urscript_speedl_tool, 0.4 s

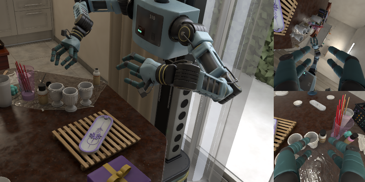R -300 612 1194, -39 64 -66, -86 0 52, 43, tips 19 -30 131, 19 29 131, -19 29 131, -19 -29 131. L 1 445 847, -76 27 60, -46 -87 -19, 42, tips 19 29 131, 19 -29 131, -19 -29 131, -19 29 131. Camera 786, 4 52 85, 100 -8 0

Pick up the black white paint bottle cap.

speedl(in_tool([-0.132, 0.145, 0.065, -0.09, -0.01, 0.08]), a=5) # right
rq_move(157) # right
set_thumb([0.000, 0.000, 0.000]) # right
set_index([0.000, 0.000, 0.000]) # right
set_middle([0.000, 0.000, 0.000]) # right
set_ring([0.000, 0.000, 0.000]) # right
speedl(in_tool([-0.001, 0.000, 0.001, 0.00, 0.00, 0.00]), a=5) # left
rq_move(158) # left
set_thumb([0.000, 0.000, 0.000]) # left
set_index([0.000, 0.000, 0.000]) # left
set_middle([0.000, 0.000, 0.000]) # left
set_ring([0.000, 0.000, 0.000]) # left
